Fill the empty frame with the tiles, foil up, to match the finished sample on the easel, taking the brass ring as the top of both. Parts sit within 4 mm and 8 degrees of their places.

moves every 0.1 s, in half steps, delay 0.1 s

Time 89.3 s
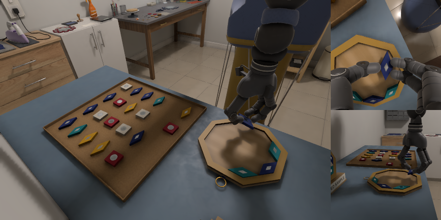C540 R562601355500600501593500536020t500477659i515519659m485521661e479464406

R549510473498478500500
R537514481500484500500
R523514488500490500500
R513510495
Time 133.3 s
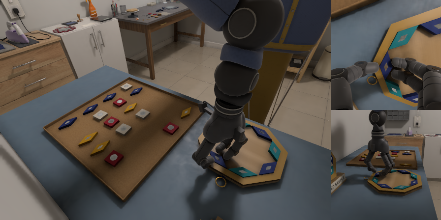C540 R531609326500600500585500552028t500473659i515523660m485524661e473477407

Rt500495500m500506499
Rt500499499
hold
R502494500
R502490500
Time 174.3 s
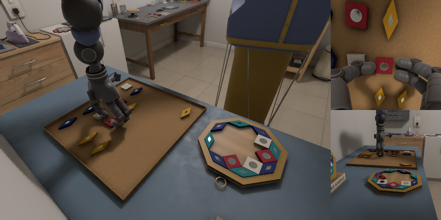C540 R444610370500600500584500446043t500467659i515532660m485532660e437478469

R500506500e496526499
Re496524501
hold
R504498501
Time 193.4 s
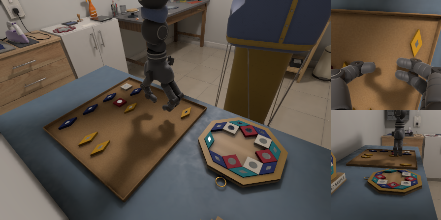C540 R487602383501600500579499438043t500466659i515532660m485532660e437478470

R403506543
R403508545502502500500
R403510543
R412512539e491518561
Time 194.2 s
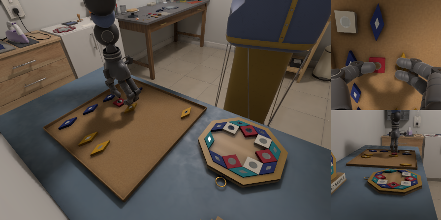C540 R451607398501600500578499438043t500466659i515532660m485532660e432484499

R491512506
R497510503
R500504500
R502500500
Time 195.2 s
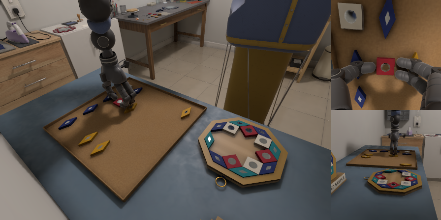C540 R446611400500600500578500438043t500466659i515532660m485532660e431486500

Rt500502500i500495500m500495500
hold
Rt500503500i500495500m500495500
Rt500503499i500499500m500499500
Rt500506498i500497499m500497499
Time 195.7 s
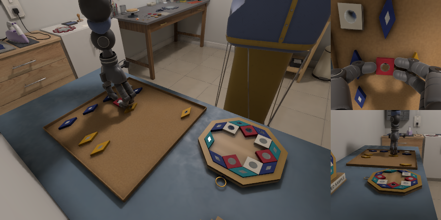C540 R446611400500600500578500438036t500469659i515527660m485527660e431486500

Rt500504499i500499499m500499499
R504494501i500498499m500498499
R504490501t500503499
R511482496500502502500i500497500m500498500
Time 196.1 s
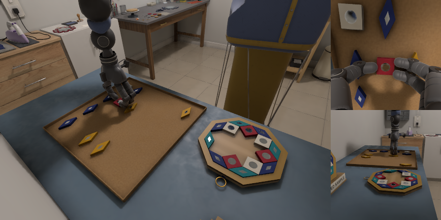C540 R446611400501600500578500438034t500471659i515527660m485527660e431486500

R521476490500506502500t500504498i500497499m500497499
R537472479500508500500t500505498i500496499m500496499
R553472470500512500500e504486464
R572476460500516500500t500506498i500495498m500495498e504484450
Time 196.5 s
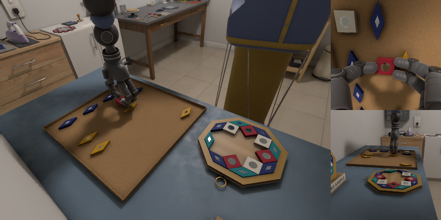C540 R451607397500600500575500434033t500471659i515527660m485527660e432485498

R588478453500520500500e507486436
R597482447500522500500e510490424
R600484443500522500500e513490417
R599486445500522500500t500505498m500496499e515490417
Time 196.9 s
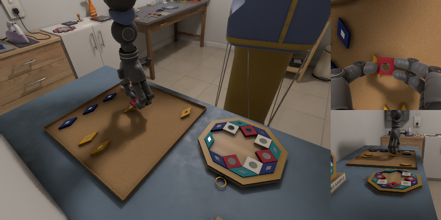C540 R469603387499600500565500424033t500471659i515527660m485527660e434481484

R601488446500522500500e521494410
R601490446498522498500i500496499e525498411
R599494445498522498500e526498414
R600492443498524498500e531500411
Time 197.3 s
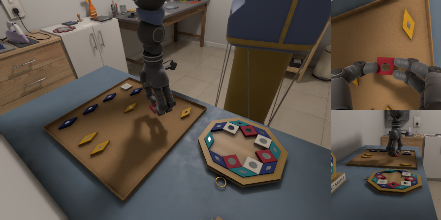C540 R490601376500600500551500414033t500471659i515527660m485527660e438479465

R599494445500524500500t500504498e536502405
R601496446500522500500e538506408
R599498445498522500500e541508411
R599500445498522500500m500497499e545502413
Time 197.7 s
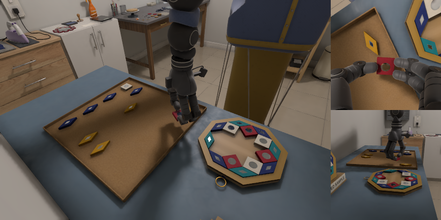C540 R508601365499600501538501407033t500471659i515526660m485527660e446478444

R601502446498522498500e560478409
R595504449498522498500e561478415
R579506455498518500500i500497499e549498431
R562510468500514500500e536516446
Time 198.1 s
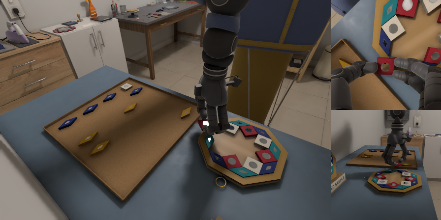C540 R530602353500600500520500402033t500471659i515526660m485527660e459474425

R544512477500510500500e524518462
R528510485498506500500
R516508493
R507506497
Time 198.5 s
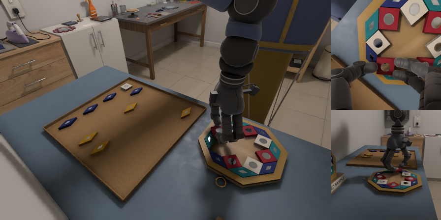C540 R538605348500600500514500401033t500471659i515527660m485527660e466477415

hold
R502500500
hold
hold
R502498500500502500500
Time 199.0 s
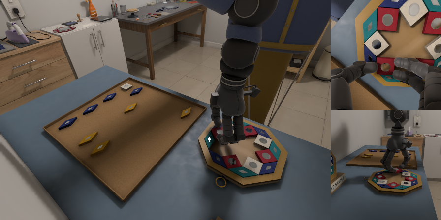C540 R539606348500600500514500401033t500471659i515527660m485527660e466478415

hold
R502502500500502500500
R504504501
R504506501
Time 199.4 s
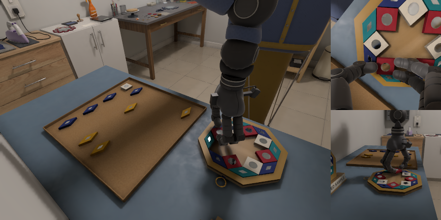C540 R539606348500600500513500401033t500471659i515527660m485527660e466478415

R502504500
R502504500
R502504502
R501502504
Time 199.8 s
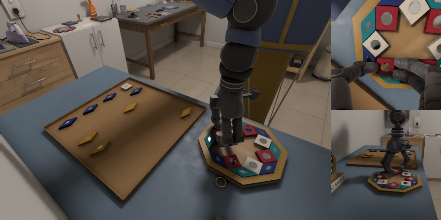C540 R539608348500600500513500401033t500471659i515527660m485527660e466479415

R499500506
hold
hold
R502496502
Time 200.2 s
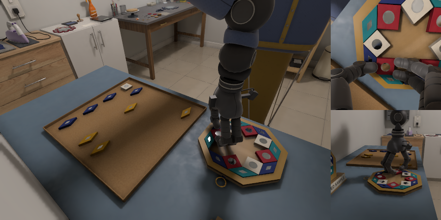C540 R538608348500600500513500401033t500471659i515527660m485527660e465480415

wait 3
Rt500502499i500498499m500498499
Rt500499500i500499500m500499500
Rt500498500i500502500m500502500
Rt500497500i500503500m500503500
Rt500496500i500506500m500506500
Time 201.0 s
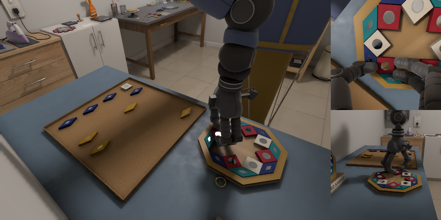C540 R538608349500600500513500401035t500470659i515527660m485527660e465480415

Ri500504500m500504500
hold
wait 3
R502496500
R502490500
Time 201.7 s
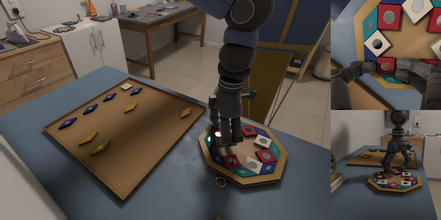C540 R538608349500600500513500401043t500466659i515532661m485532660e465480415

R499482504
R494476509500498500500
R481476521500494500500e484482525
R463476537500490500500
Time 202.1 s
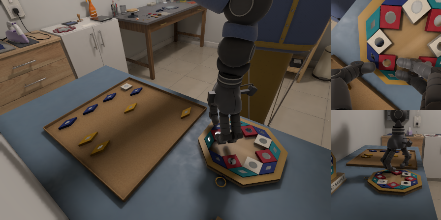C540 R537605350500600500514500401043t500466659i515532661m485532660e464478417

R446478552500486500500
R433484564502484500500
R426490570502482500500e447494587
R423492574502480500500e448492593
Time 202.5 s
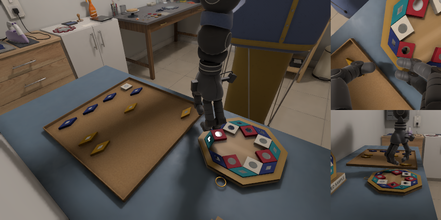C540 R524601361500600500524500403043t500466659i515532661m485532660e456475429

R425494574500480500500e451500596
R425496572500482500500e455500599
R423498572502482500500
R423498574502482502500
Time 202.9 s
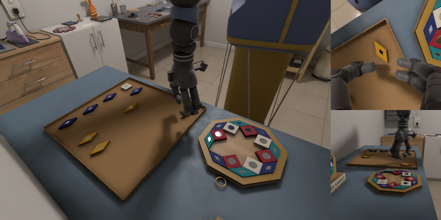C540 R508601376501600499538499407043t500466659i515532661m485532660e445473450

R423500572502482502500
R423500574502480500500e467514607
R425502572502480500500e474512605
R423502572500482502500e477516610
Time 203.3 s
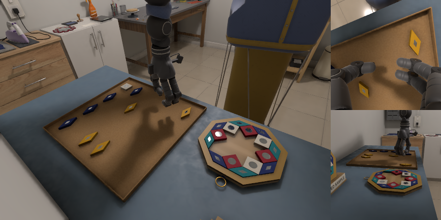C540 R491601391501600500551499414043t500466659i515532661m485532660e437476473

R423502572502482502500e482518606
R423502574502480500500e485524609
R425506572502480500500e490526604
R423506572500482502500e493528609
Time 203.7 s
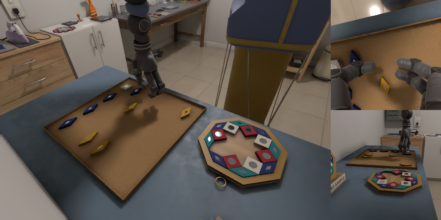C540 R474603406501600500562499422043t500466659i515532661m485532660e433479496

R423508572502482502500
R423510572502482502500
R431514567502482502500
R440514559502484502500
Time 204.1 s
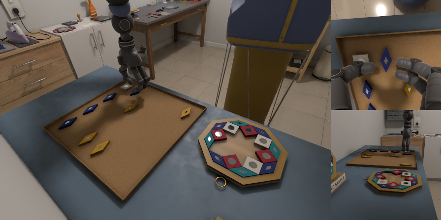C540 R458605421501600500572499431043t500466659i515532661m485532660e432486518

R454514543502488502500
R469516530500492502500e506514538
R482514519
R492510509500498500500
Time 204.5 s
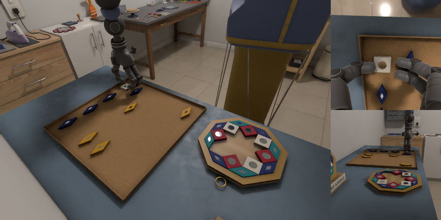C540 R448609430500600500578500437043t500466659i515532661m485532660e433491531

R499506504
R502506502
hold
hold
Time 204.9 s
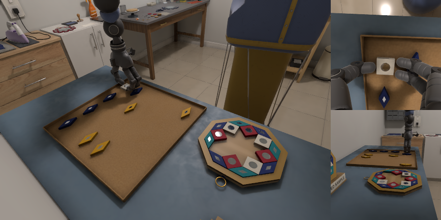C540 R447611431501600500578499438043t500467659i515532661m485532660e433492532

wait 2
R502498500t500506500i500494500m500495500
hold
Rt500505500m500495500
R504498501t500503499i500499499m500498499
